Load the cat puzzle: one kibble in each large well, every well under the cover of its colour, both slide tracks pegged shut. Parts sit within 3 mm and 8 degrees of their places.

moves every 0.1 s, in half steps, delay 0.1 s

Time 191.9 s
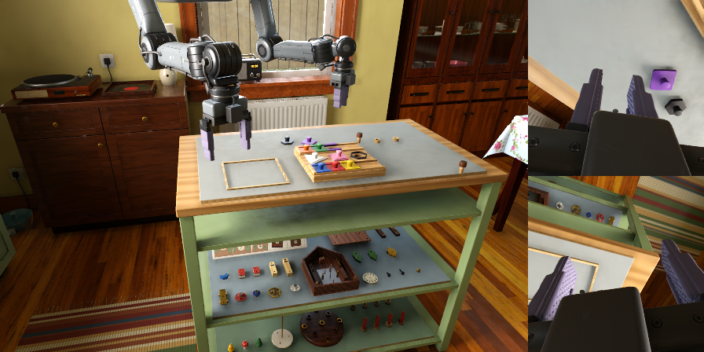C527 R479585452500600500423500436094e425535525 L571598592500600500433500425029e506549646

L415552470500488500500
L415552470498488499500
L421554472498488499500
L428554475500490500500
L451548482500492500500
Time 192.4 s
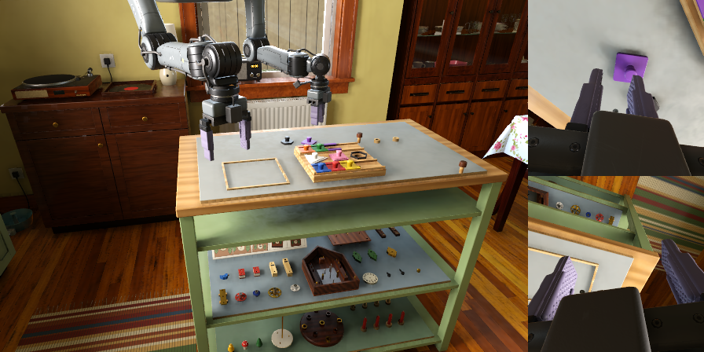C527 R479585452500600500423500436094e425535525 L549613584500600500442500418029e491550646

L474536490
L491520496499498502500
hold
hold
hold
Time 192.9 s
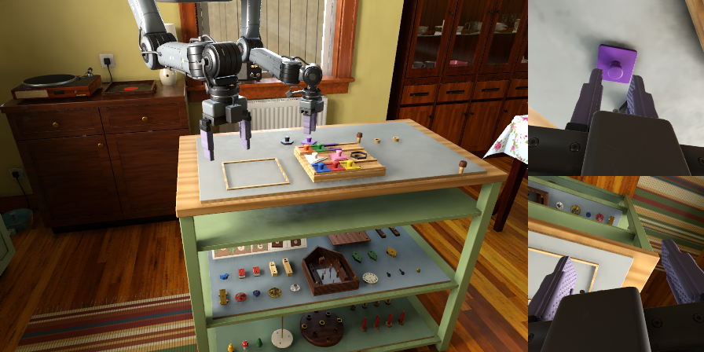C527 R479585452500600500423500436094e425535525 L543619582500600500445500417029e484550642

L500500500
hold
L500506500
L500518500
L498528499501500498500
L497530501
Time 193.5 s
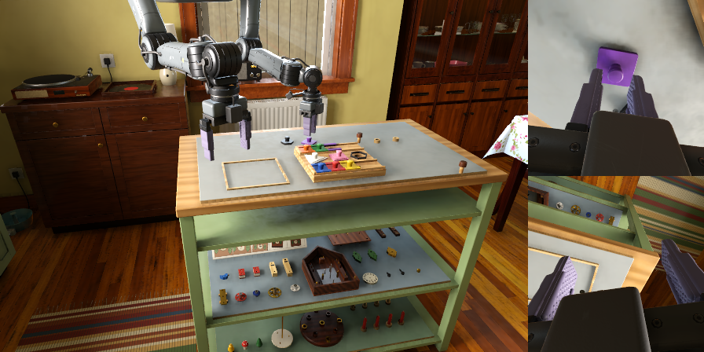C527 R479585452500600500423500436094e425535525 L543622582500600500445500417029e483550641

L500526500
L502520501
L500512500e493498485
hold
hold
